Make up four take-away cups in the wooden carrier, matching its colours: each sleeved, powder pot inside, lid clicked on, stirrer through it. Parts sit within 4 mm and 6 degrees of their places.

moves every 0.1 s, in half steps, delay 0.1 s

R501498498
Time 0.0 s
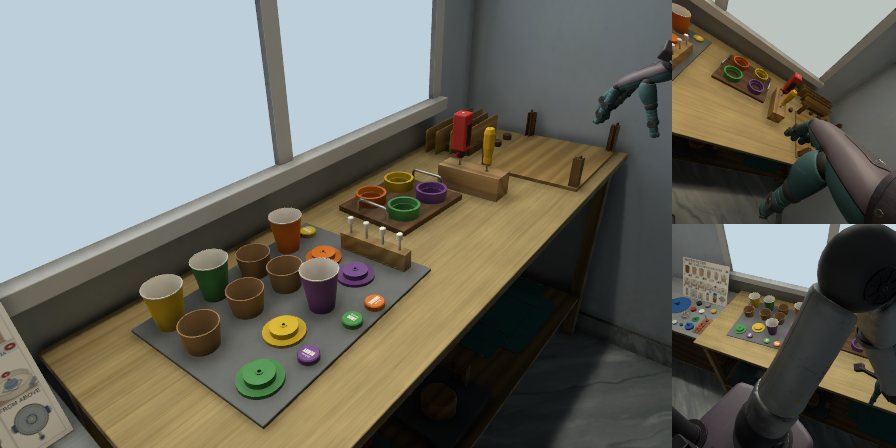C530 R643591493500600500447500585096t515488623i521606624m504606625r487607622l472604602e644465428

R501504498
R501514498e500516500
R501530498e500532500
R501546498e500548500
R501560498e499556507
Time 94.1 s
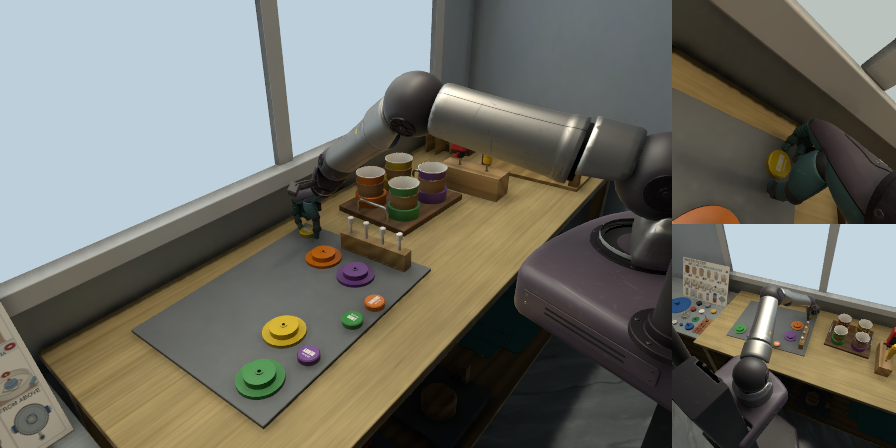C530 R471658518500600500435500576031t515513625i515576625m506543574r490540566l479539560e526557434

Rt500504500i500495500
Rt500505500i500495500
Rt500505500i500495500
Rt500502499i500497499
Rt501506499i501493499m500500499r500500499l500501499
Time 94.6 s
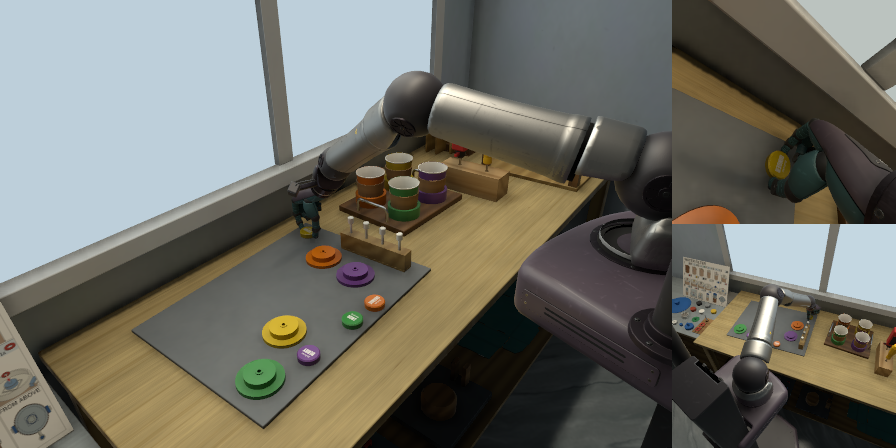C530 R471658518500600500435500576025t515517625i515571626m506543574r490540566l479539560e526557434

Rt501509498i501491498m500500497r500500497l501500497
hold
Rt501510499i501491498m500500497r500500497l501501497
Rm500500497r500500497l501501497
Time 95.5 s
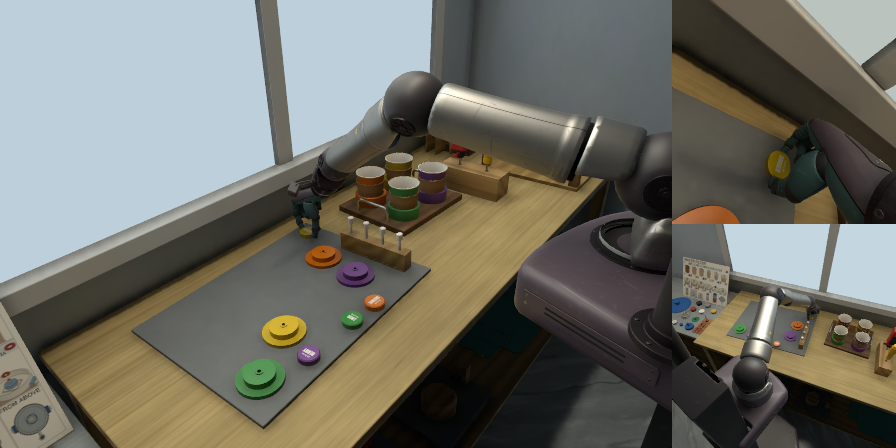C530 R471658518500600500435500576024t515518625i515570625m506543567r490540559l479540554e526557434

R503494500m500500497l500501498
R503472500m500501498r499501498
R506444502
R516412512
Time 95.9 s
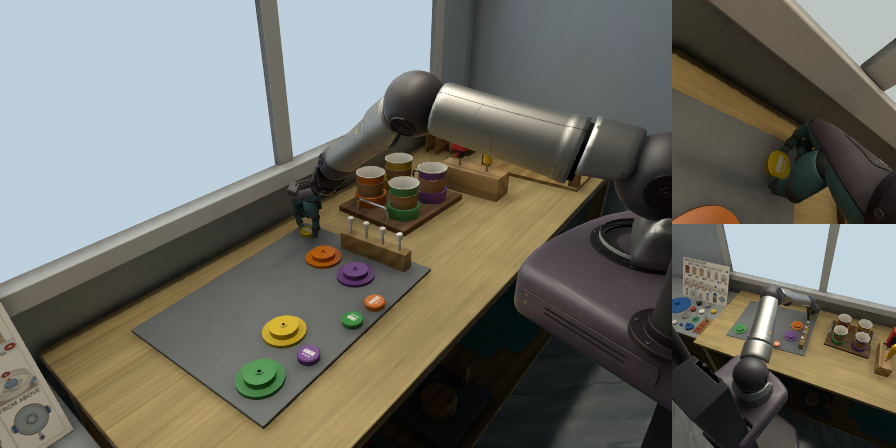C530 R471657518500600500435500576024t515518625i515570625m506544564r490541557l479541552e526556434

R533394526500502500500m500501499r500502499l500501499
R552392544500506500500e523438506
R570402560500508500500e532446520
R581422575500510500500e538460533
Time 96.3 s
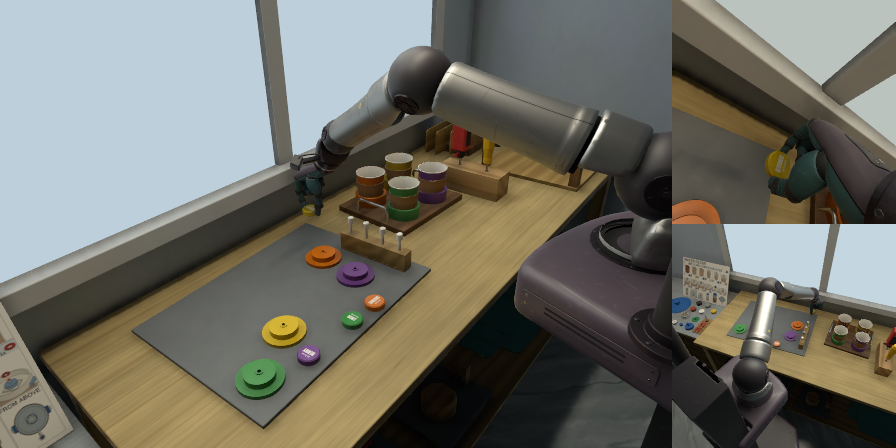C530 R475641522500600500436500577024t515518625i515570625m506545563r490543556l478542551e528546433

R591438582500512500500e538476543
R595452586500512500500e538488548
R600462590500512500500e540498552
R600472592500512500500e542508559
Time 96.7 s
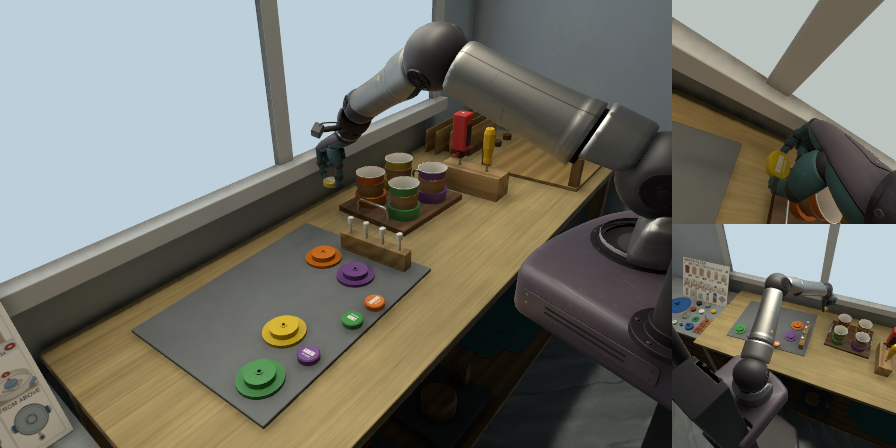C530 R489630535500600500441500581025t515518625i515570625m506545563r490543555l478542551e535540439

R602480594500512500500e546516562
R602488594500512500500e547526563
R603492592500512500500e550532565
R603496592500514500500e555540566
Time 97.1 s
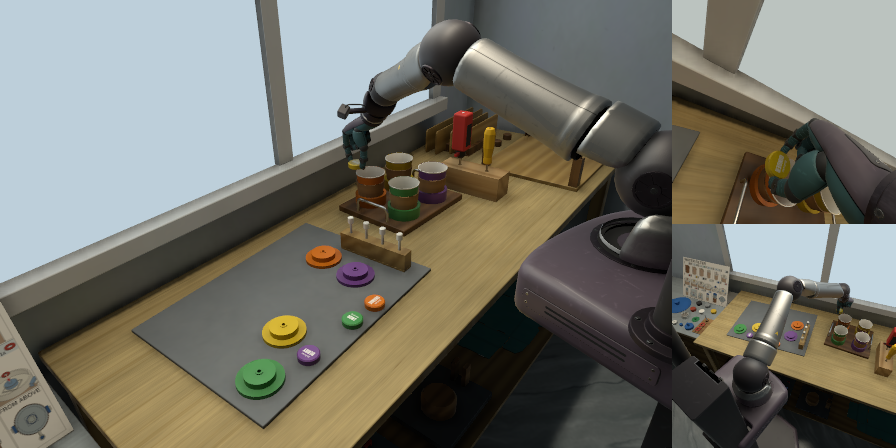C530 R506626551500600500447500585025t515518625i515570625m506545563r490543555l478542551e542542449

R603496592502514501500
R603502592502512501500
R598504588502512501500
R581514572500510500500
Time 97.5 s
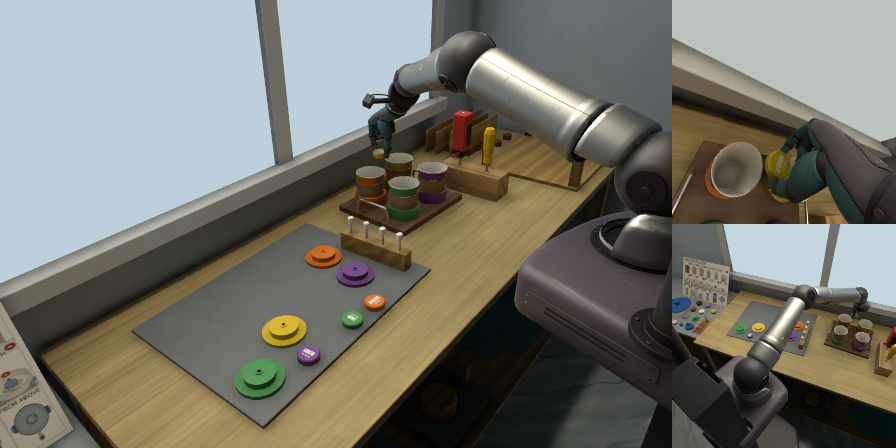C530 R523625567500600500454500589025t515518625i515570625m506545563r490543555l478542551e552549460

R559520552500508500500
R533516526
hold
R504500501
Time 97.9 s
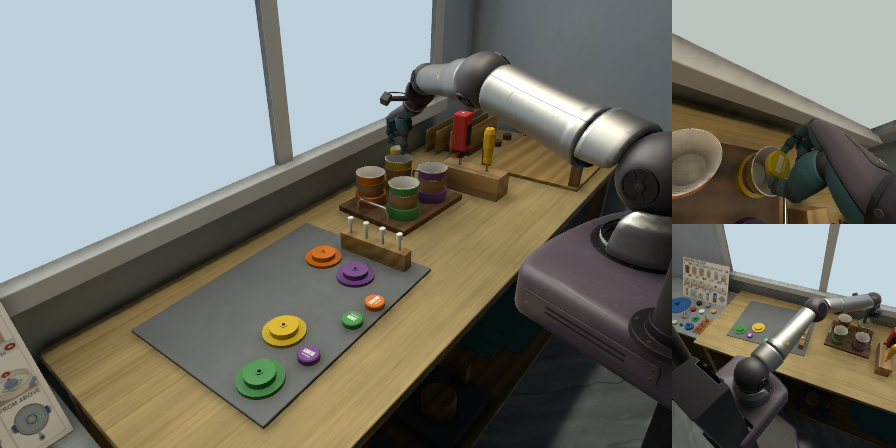C530 R535628578500600499458501591025t515518625i515570625m506545563r490543555l478542551e561559468

hold
hold
R503506500
R504512501
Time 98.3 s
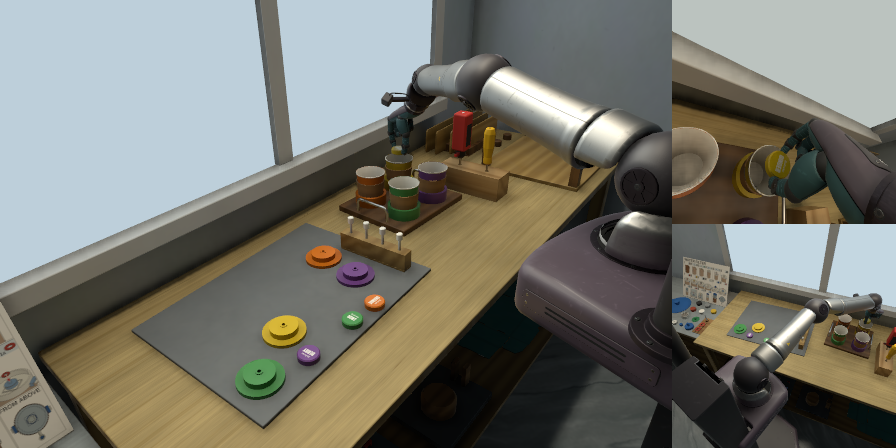C530 R535629578500600500458500591025t515518625i515570625m506545563r490543555l478542551e561559469

R504520501
R503520500
R502516497
hold
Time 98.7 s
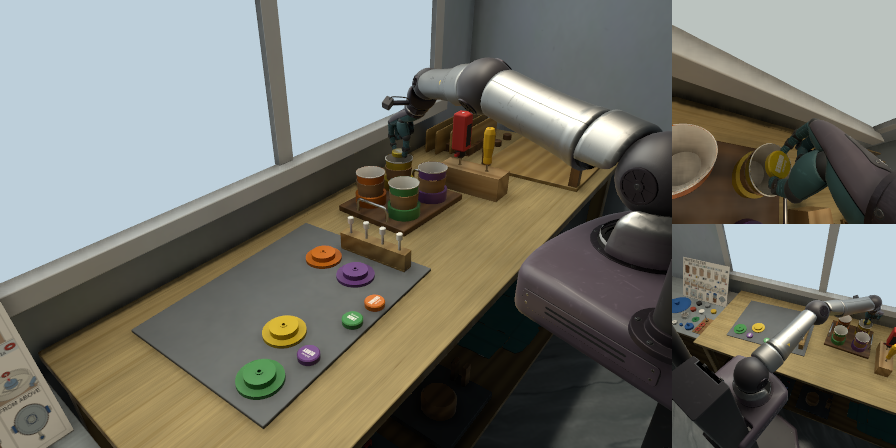C530 R536632579500600500458500591025t515518625i515570625m506545563r490543555l478542551e562561469

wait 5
R500498497
hold
hold
R501496496t500505499i500495499
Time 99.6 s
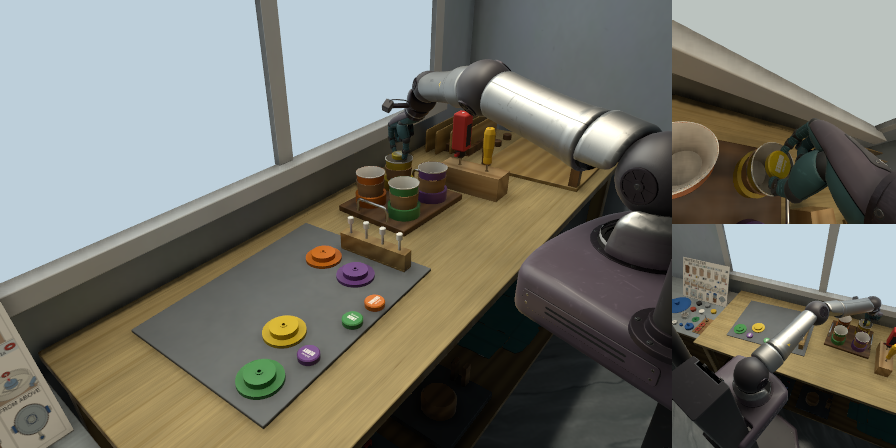C530 R535633579500600500458500591025t515518625i515570625m506545563r490543555l478542551e562562469

Rt499500500i500499500
Rt500498500i500502500
Rt500496500i500504500
R501492498t500490500i500513500m500499503r500499502l500499501
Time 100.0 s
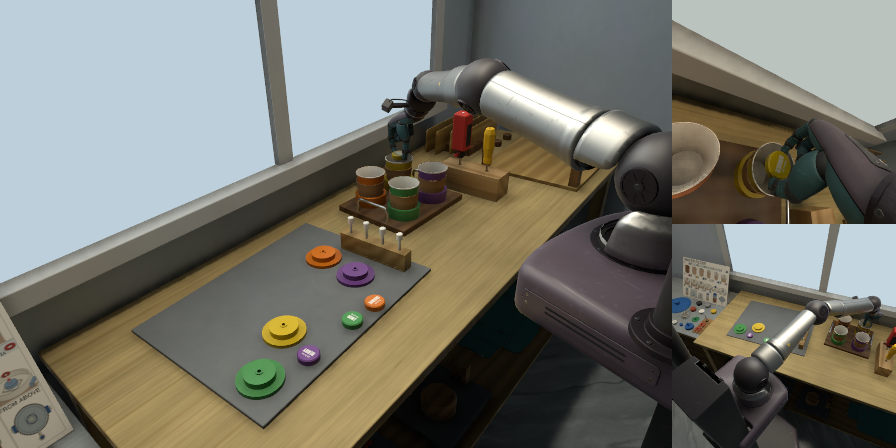C530 R535633578500600500458500591027t515516625i515572625m506545563r490543555l478542551e562561469

R501482498i500513500m500499506r500496504l501497503
R502462497t500496500i500509500r500499505l500499504
R502448497m500500506r500499503l500499503
R502456497m500500505r500500506l501499506
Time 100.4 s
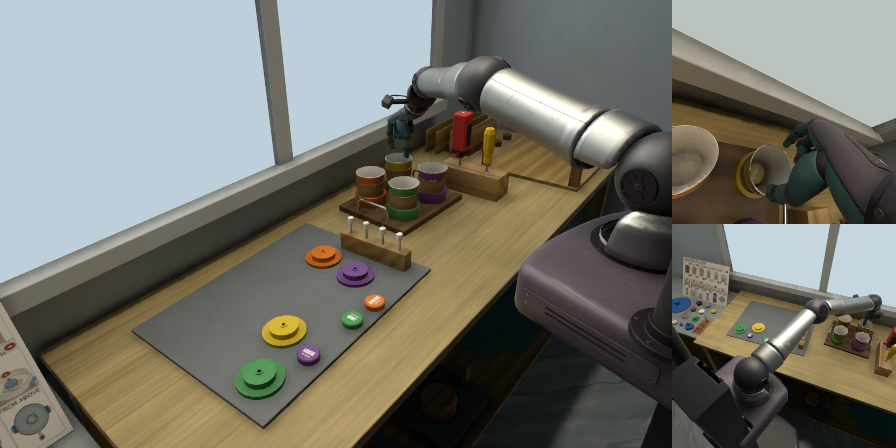C530 R535629578500600500458500591041t515508625i515584626m506544568r490541560l478540554e561560469

Rm500499505
Rr500499505
Rr500500502
hold
R501496496
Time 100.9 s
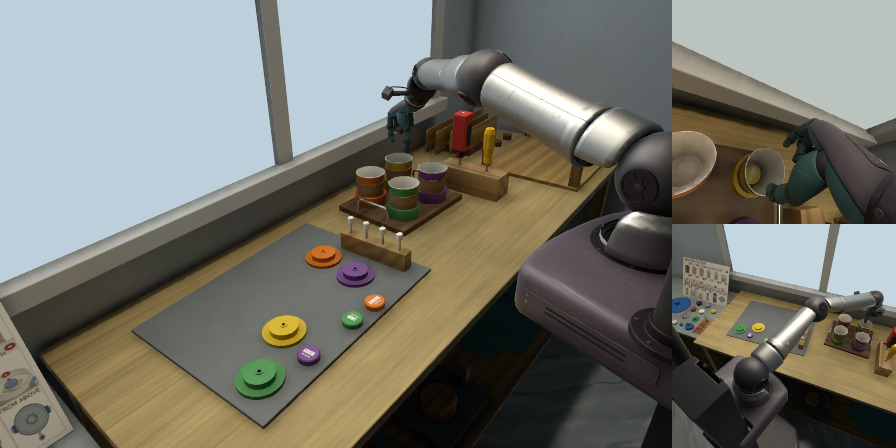C530 R535625578500600500458500591040t515509625i515585626m506543574r490540566l479539559e561557468

R497486478500498500500
R492474455500494500500
R485470419500490500500e460400445
R480476390500488500500
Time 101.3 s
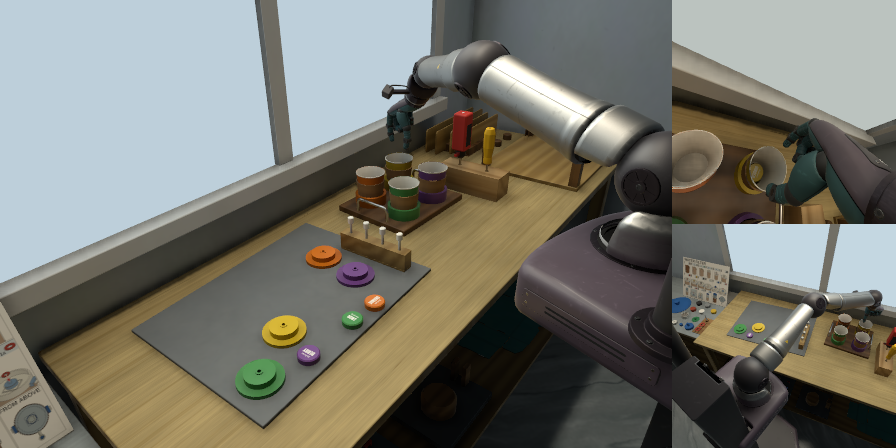C530 R535622574500600500457500590040t515509625i515585626m506543574r490540566l479539559e559553466

R475484368500486500500
R474490359500484500500
R474494359498484499500
R475496360498484499500
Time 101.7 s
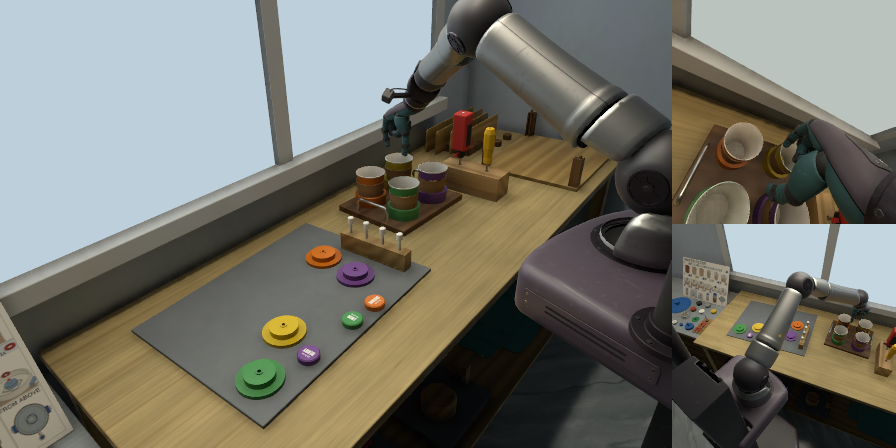C530 R530620553500600501449499586040t515509625i515585626m506543574r490540566l479539559e553532453

R475496360498484499500e513416432
R477496362498484499500e524422435
R477498362498482499500e529428438
R476498363497482500500
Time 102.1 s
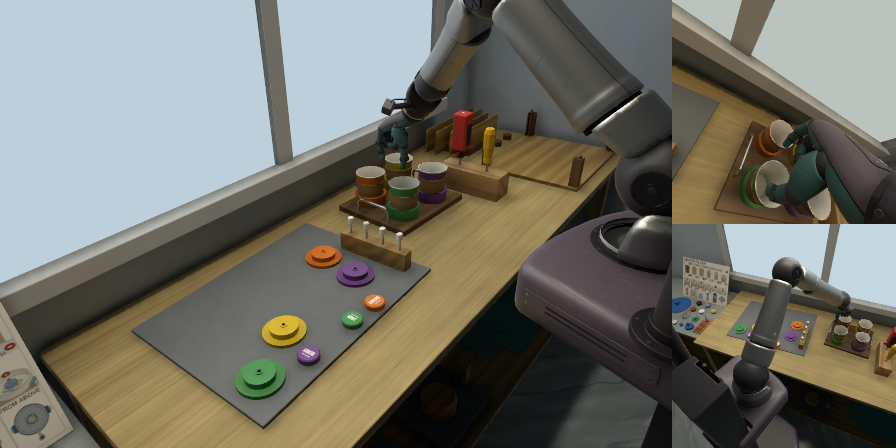C530 R526619529500600501442500581040t515509625i515585626m506543574r490540566l479539559e555516440

R474500362499484502500
R476500363500484500500
R475500360500484500500
R477502362498484499500
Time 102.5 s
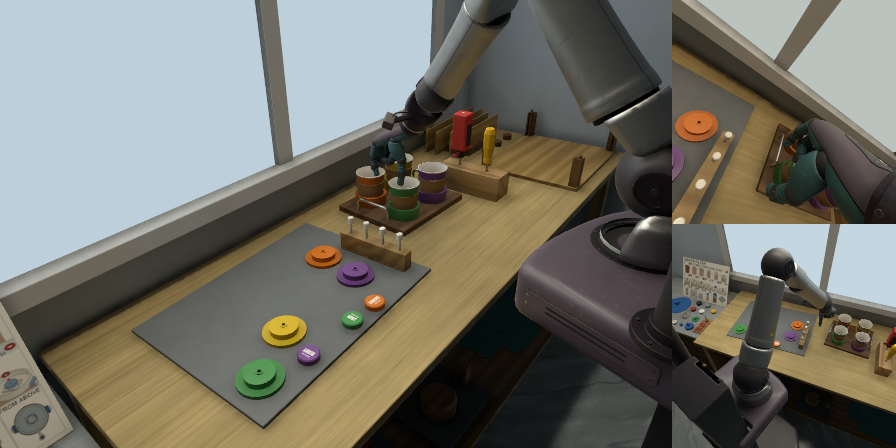C530 R521619506500600501434499575040t515509625i515585626m506543574r490540566l479539559e561505430

R476506363498484499500
R476512363498484499500
R476520363498484499500
R479526363497484500500
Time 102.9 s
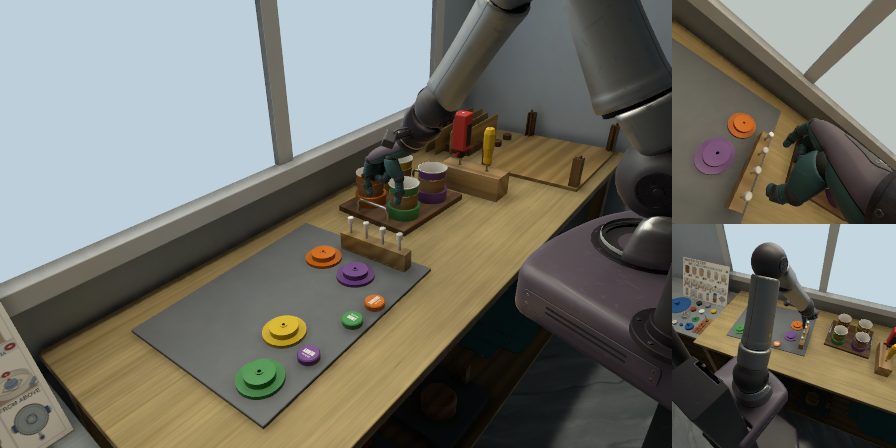C530 R516620482500600500427500568040t515509625i515585626m506543574r490540566l479539559e566498422

R478536367500484500500
R478546373500484500500
R479562381500486500500
R482576394500488500500
